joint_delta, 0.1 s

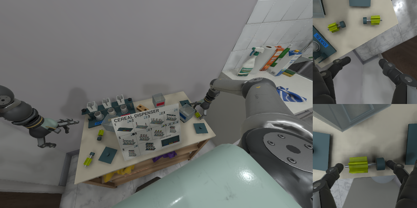R joints 74 63 -114 53 -52 31 95, 471 -587 31, 3 26 -97, 99 -14 -1, 93, tips 0 -56 145, 23 103 129, 0 54 146, -23 102 129. L joints 107 48 -119 94 -74 10 92, 554 331 225, 0 0 -100, -74 68 0, 60, tips 0 40 145, 23 -103 129, 0 -38 147, -23 -102 129. Torso joints 783. Base. Head -25 48. Camera 127 -34 758, 60 -28 -75, -42 -91 0

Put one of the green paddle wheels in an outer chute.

R490496503494508501502493t500502500i500500499m500495500r500501500 L500500500501500500500501t500500500i500501501m500500500r500500500 B500500500 E501500
